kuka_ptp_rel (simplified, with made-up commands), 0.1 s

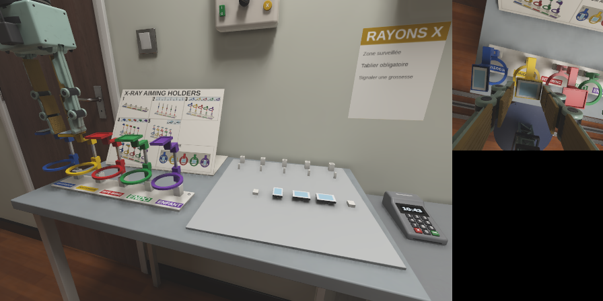R joints -19 24 141 -16 13 28, 492 132 195, 6 -5 -100, 10 -99 5, 50. Torso joints 170. Camera 135 -400 284, 90 30 -31, 31 -95 -1

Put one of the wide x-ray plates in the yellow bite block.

PTP_REL {A1 0.09, A2 -0.01, A3 0.12, A4 -0.13, A5 -0.14, A6 0.05}
GRIP(53.8)
